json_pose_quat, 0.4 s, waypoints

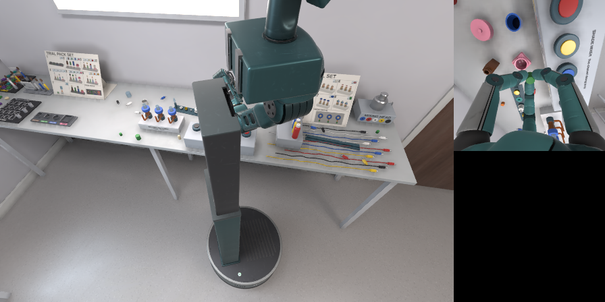R 48 493 169, 0 0 -100, -93 -37 0, 10, tips 0 -11 152, 12 7 151, -12 7 152. Base. Camera -160 -422 986, 10 61 -79, 98 -21 -3
{"arm": {"position": [0.048, 0.493, 0.169], "rotation": [0.001, 0.827, -0.562, -0.001], "gripper": 0.010, "thumb": [0.000, -0.011, 0.152], "index": [0.012, 0.007, 0.151], "middle": [-0.012, 0.007, 0.152]}, "base": [0.000, 0.000, 0.000]}

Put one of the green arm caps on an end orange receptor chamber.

{"arm": {"gripper": 0.000, "thumb": [0.000, 0.001, 0.145], "index": [-0.006, -0.002, 0.141], "middle": [0.007, -0.002, 0.141]}, "base": [-0.128, 0.004, -0.069]}
